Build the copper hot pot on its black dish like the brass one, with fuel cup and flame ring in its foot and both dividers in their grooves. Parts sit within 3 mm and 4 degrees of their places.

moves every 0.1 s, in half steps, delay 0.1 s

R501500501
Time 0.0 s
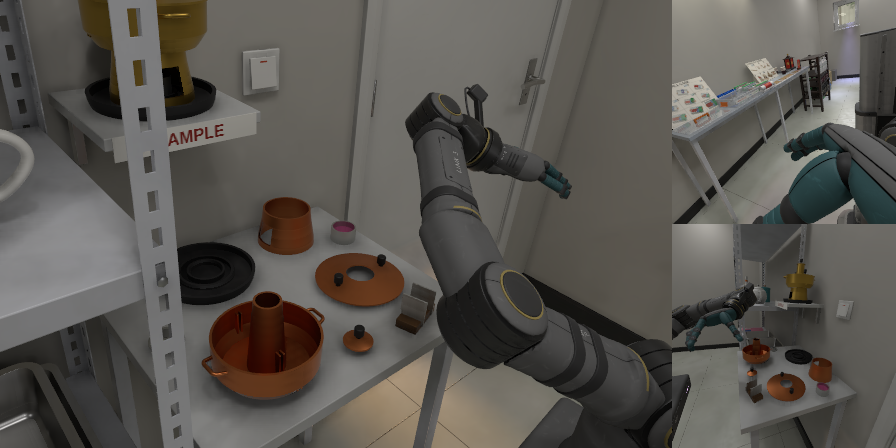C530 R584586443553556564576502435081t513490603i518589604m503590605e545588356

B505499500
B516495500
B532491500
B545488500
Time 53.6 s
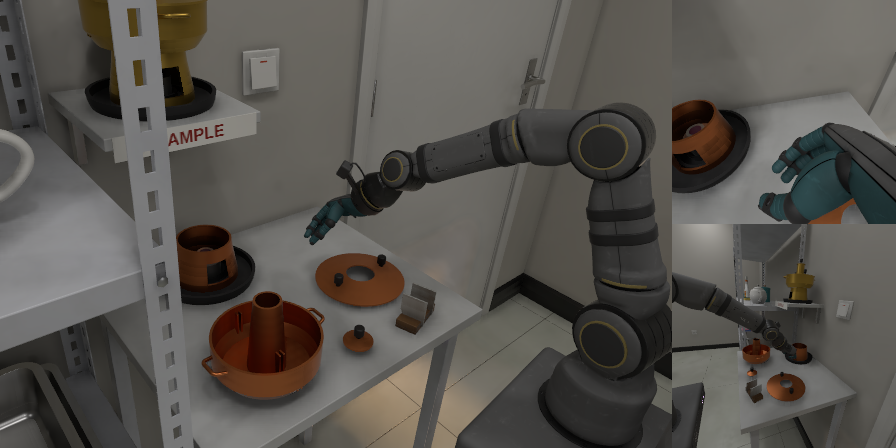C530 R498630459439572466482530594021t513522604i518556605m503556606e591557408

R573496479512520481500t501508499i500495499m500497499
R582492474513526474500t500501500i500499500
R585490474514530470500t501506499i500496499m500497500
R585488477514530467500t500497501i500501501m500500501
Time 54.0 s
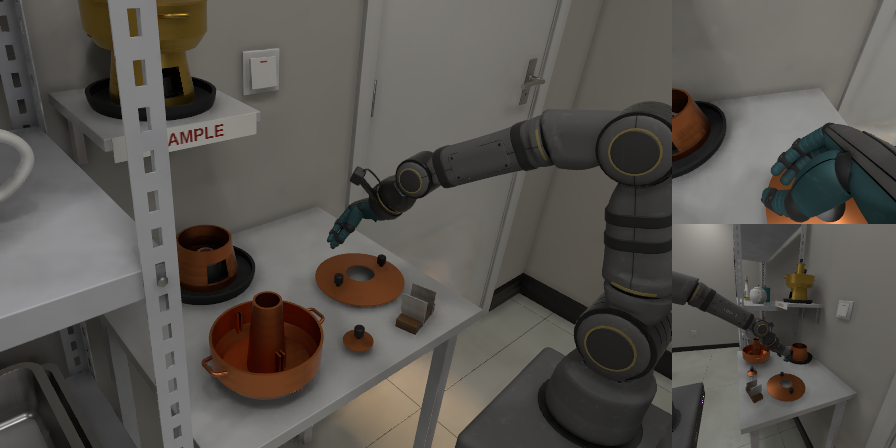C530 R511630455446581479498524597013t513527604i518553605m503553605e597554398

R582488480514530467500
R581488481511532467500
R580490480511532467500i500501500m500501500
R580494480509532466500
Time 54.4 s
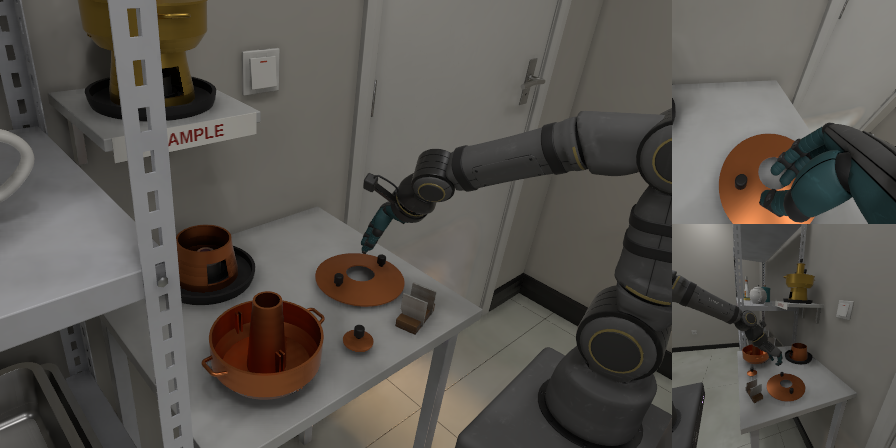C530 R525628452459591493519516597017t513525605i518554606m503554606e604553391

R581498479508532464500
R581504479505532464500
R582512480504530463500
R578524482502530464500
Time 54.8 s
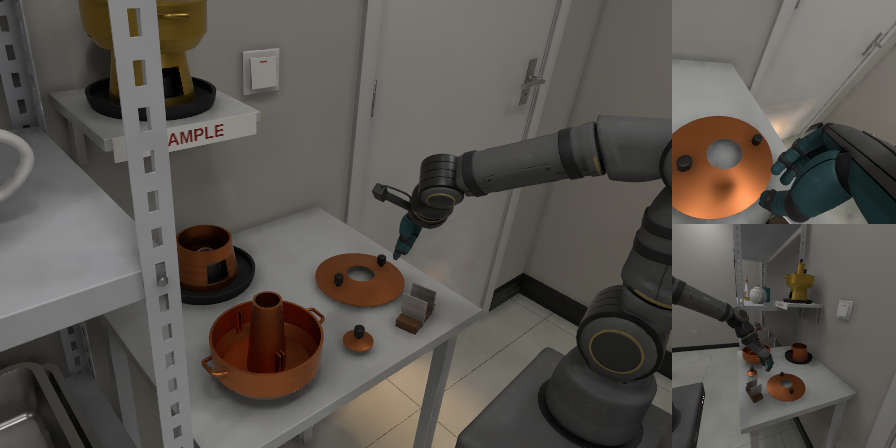C530 R540629449478597503539506592017t513525605i518554606m503554606e607553389

R560540484501526469500
R539548489499520475500
R520540496498512485500
hold
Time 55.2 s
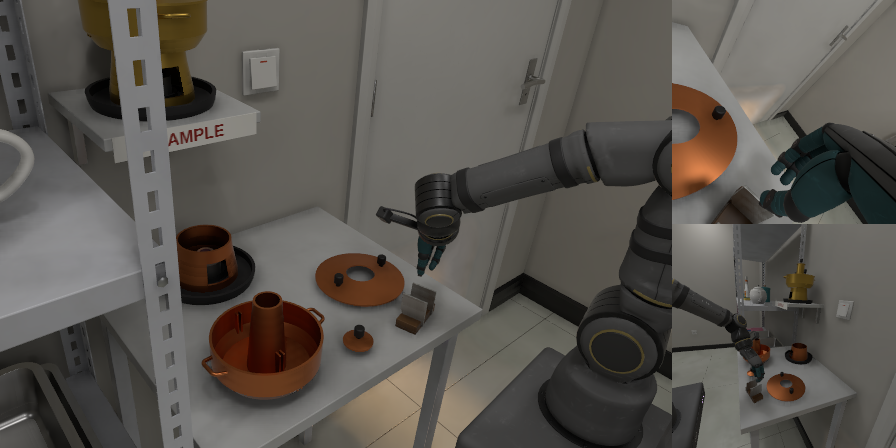C530 R549636446494600505551499586017t513525605i518554606m503554606e604553391

R503506500500502497500
hold
hold
R494518500503504497500
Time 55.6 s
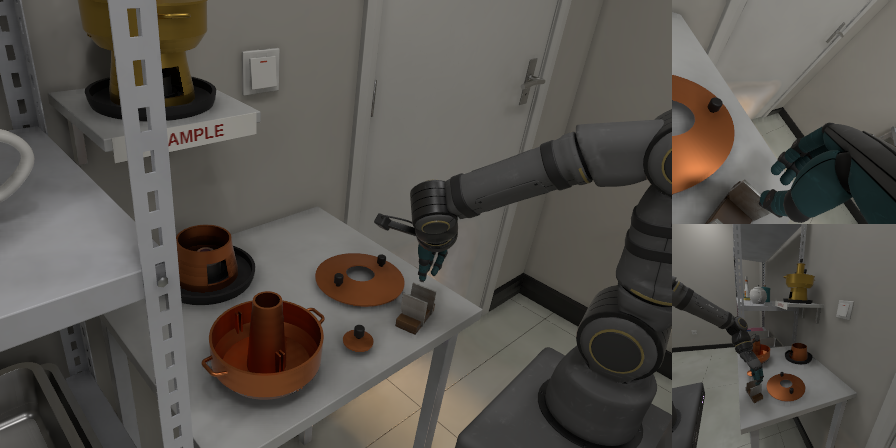C530 R549636446495600505552498586017t513525605i518554606m503554606e603553391

R493536499507506495500
R493548499507506495500
R497544500
R500528500501502499500
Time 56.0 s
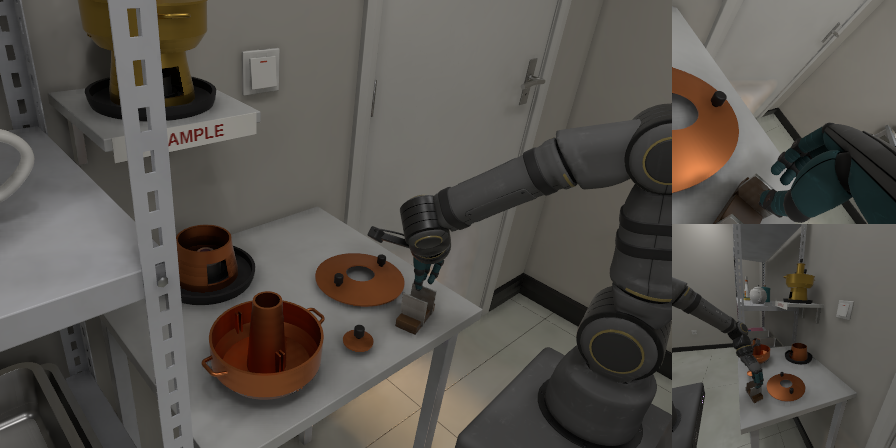C530 R548643446497600509554494584017t513525605i518554606m503554606e597553395

hold
hold
hold
R500500503t500504500i500496500m500496500
Rt500506500i500494500m500494500
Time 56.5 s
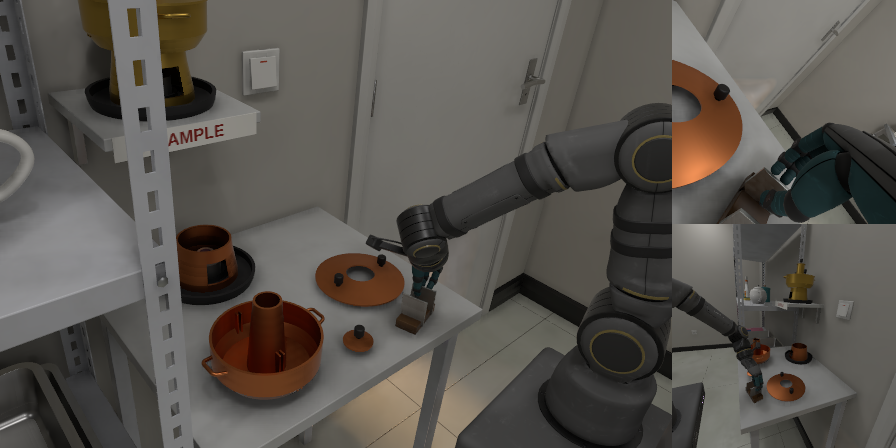C530 R548645446498600509554494584016t513525605i518554606m503553606e596554395

Ri500494500m500494500
Rt500505500i500493500m500494500
Rt500505500i500493500m500494500
Rt500505500i500494500m500494500
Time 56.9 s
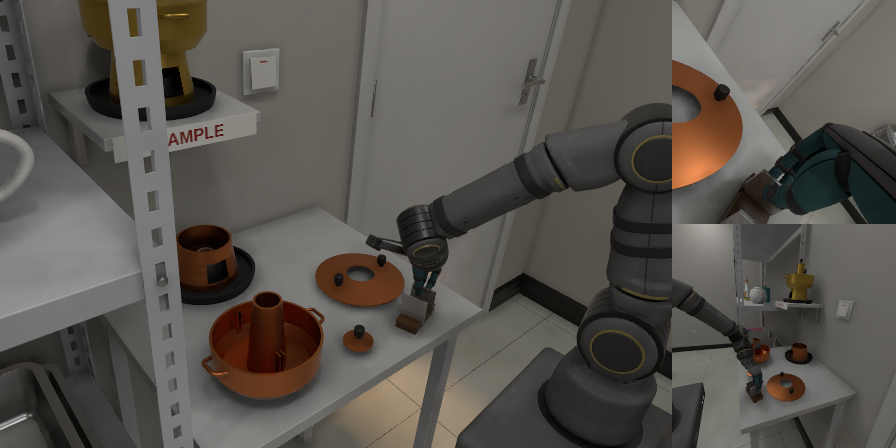C530 R548645446498600509554494584002t513531605i518546606m503546606e596554395

R501496501m500496499
R501480501500498500500t500505498i499496498m500498498
R500462503500494500500t501510496i499494497m500498497
R497446500500482500500t501513495i499492497m501497498
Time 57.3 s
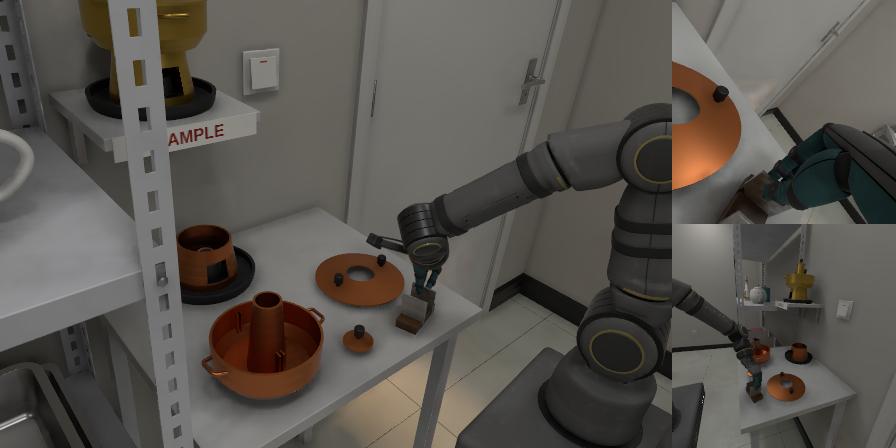C530 R548642446498600509553494584000t513532605i518544606m503544605e598553394

R491442498500468500500
R485444492501456499500t501511496
R477448487501452499500m500496498
R472454483501452499500
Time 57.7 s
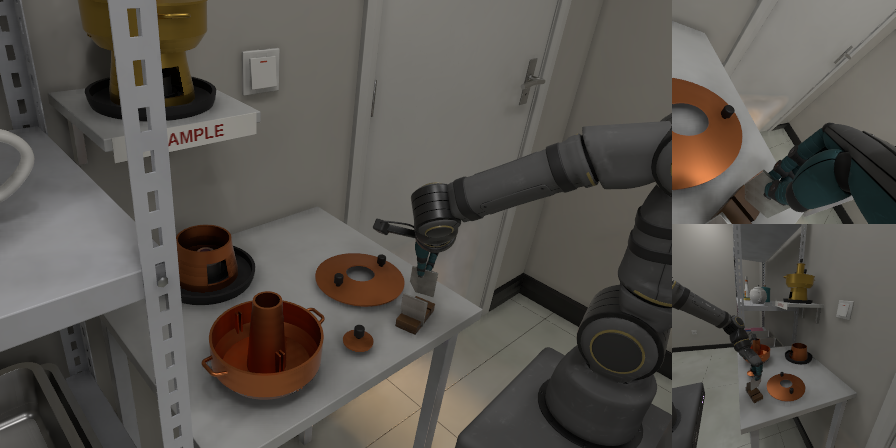C530 R546632445496600509534493594000t513533605i518544606m504545606e606553389

R468460479500452500500
R466466478500452500500
R466470475501452501500
R465472474501452501500
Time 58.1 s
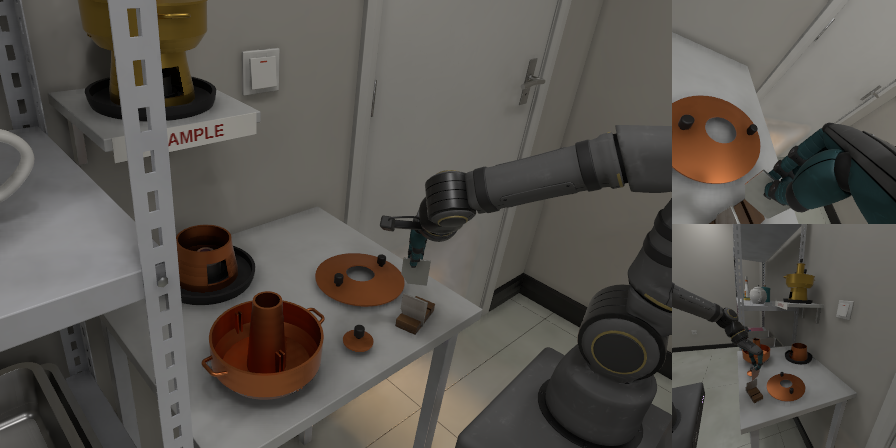C530 R540626441494600508506492600000t513533605i518544606m503545605e613553385

R464476471500452500500
R463478472500452500500
R464480471500452500500
R466482472501452501500
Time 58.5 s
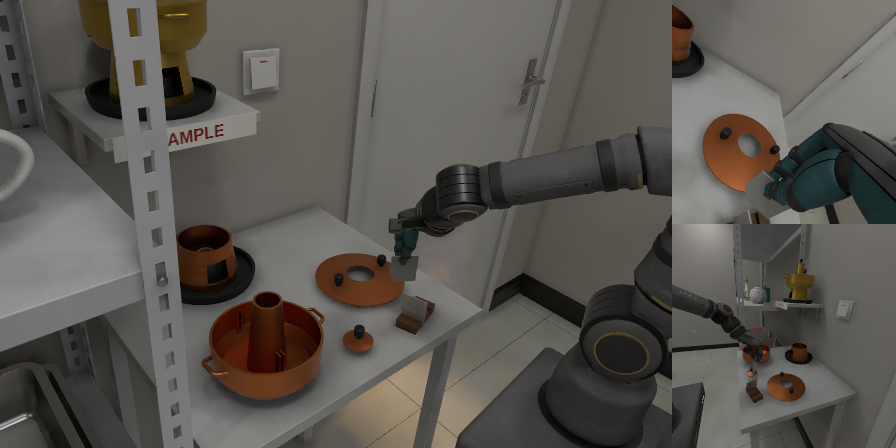C530 R534622435492599506477492597000t513533605i518544606m503545605e617554383

R466484472501452501500
R467486471500452500500
R466486469499452501500
R466488469499452501500
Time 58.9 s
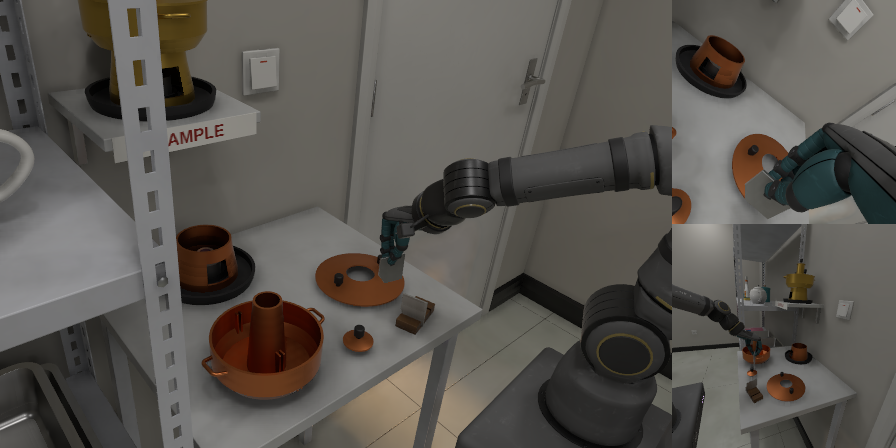C530 R528620430491599504451491586000t513533605i518544606m503545605e620554384

R466490469500452503500
R466492469501452501500
R467492468501452501500
R469492469500452500500
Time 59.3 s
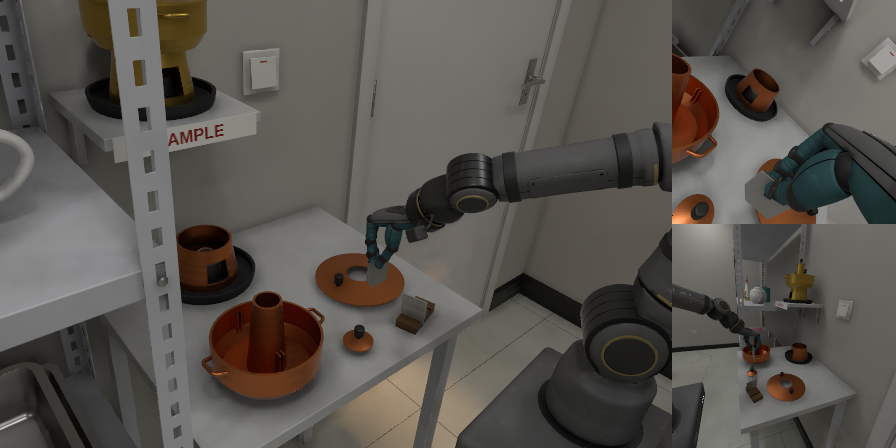C530 R522618424489599502428490569000t513533605i518544606m503545605e621554387

R469494469499452501500
R467494468499452501500
R467494468499452501500
R468496466500452503500
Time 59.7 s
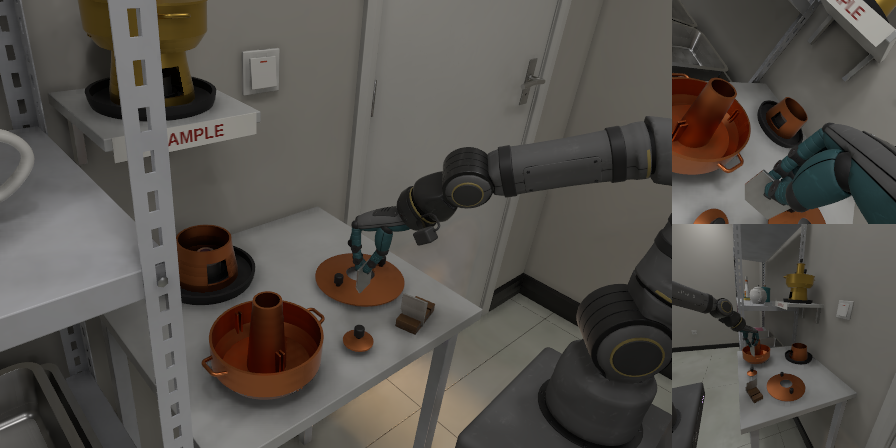C530 R516617418488599499412490546000t513533605i518544606m503545605e620554391

R468498466501452501500
R467498465501452501500
R468500463500452500500
R468500463499452501500
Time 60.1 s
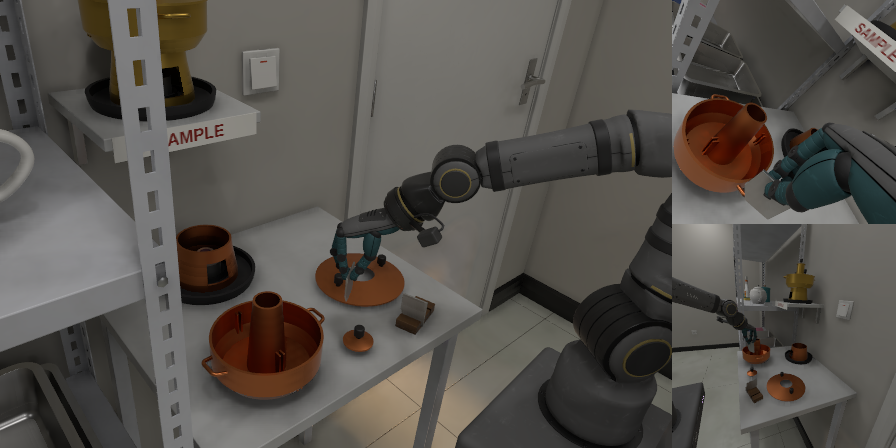C530 R511617412489599496402490519000t513533605i518544606m503545605e617554397

R468502463499452501500
R468504463499452501500
R468506463499452501500
R468508463499452501500
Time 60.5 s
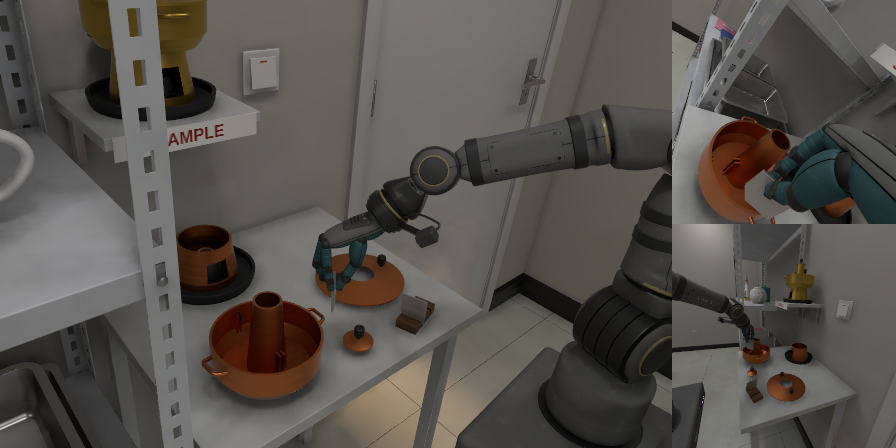C530 R506618405490599492401490491000t513533605i518544606m503545605e610553400

R467510462500452503500
R467512462500452503500
R465516461500452503500
R465522464500452503500e405516423
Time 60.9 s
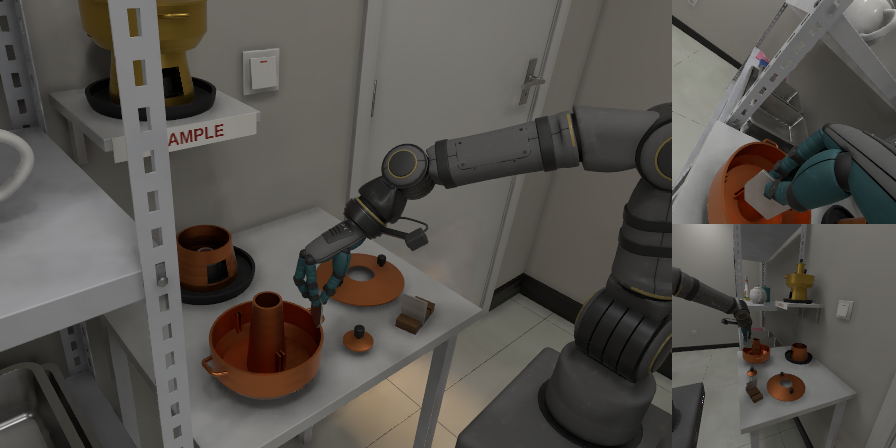C530 R500620398492599490408489464000t513533605i518544606m503545605e598553393

R467530468499452501500
R471538479499454501500
R475542491497460503500
R484532499497474503500
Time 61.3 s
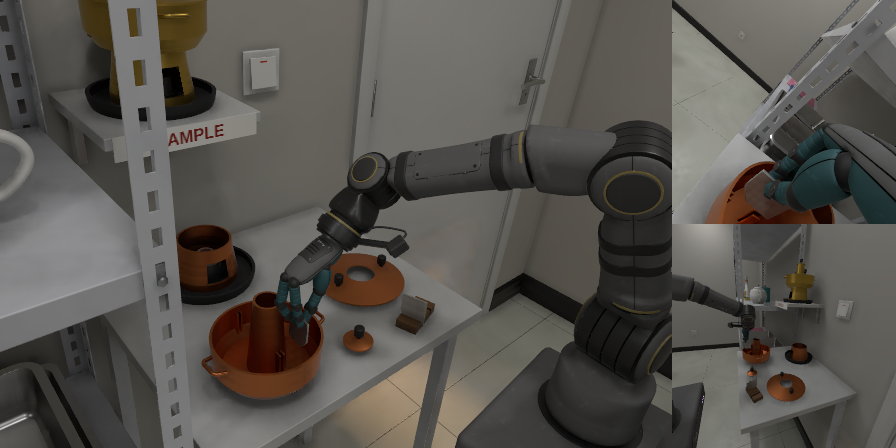C530 R495626394495599488421488440000t513533605i518544606m503545605e582558383

hold
hold
R501500501500500500500
hold
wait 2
